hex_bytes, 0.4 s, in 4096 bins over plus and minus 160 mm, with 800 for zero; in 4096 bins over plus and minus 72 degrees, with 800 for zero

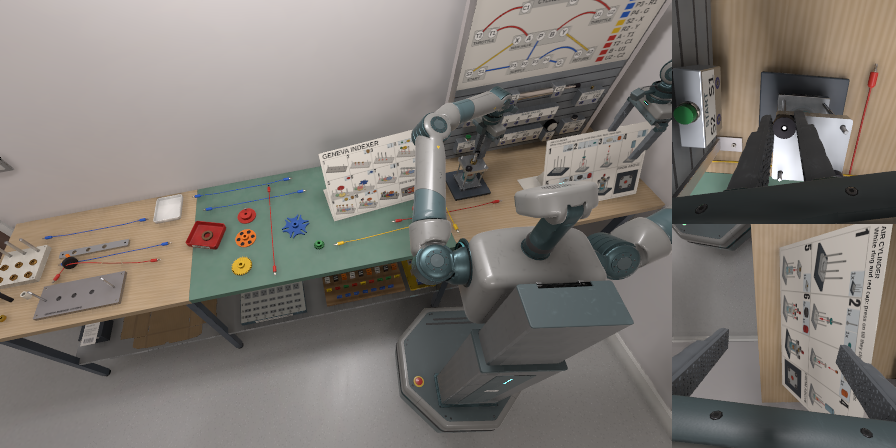R 902 847 880, 0 100 0, -2 0 100, 128. L 520 1037 1062, 0 100 0, 40 0 -92, 25. Base. Camera 1192, -7 82 57, 100 8 0

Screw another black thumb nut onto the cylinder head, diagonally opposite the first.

80080080080080080000F8038018008027FDD1CFFF800800800
